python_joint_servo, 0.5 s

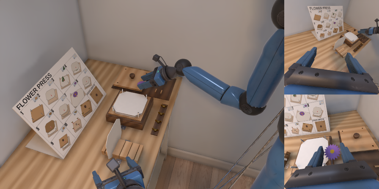R joints 25 -4 100 30 -48 142, 562 -348 925, 82 4 -57, 5 -100 0, 53. L joints 26 -7 127 55 -91 125, 472 205 1073, 61 -61 -50, -71 -71 0, 94. Torso joints 759. Base. Camera 265 556 1757, 23 -68 -69, -95 -31 0
right.servo_j([0.438, -0.072, 1.744, 0.532, -0.846, 2.471])
right.gripper.move(0.053)
left.servo_j([0.460, -0.123, 2.219, 0.963, -1.586, 2.181])
left.gripper.move(0.094)
torso.move(0.759)
base.move(0.000, 0.000, 0.000)

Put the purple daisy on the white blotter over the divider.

right.servo_j([0.153, -0.069, 1.701, 0.261, -0.698, 2.820])
right.gripper.move(0.050)
left.servo_j([0.460, -0.124, 2.220, 0.963, -1.586, 2.181])
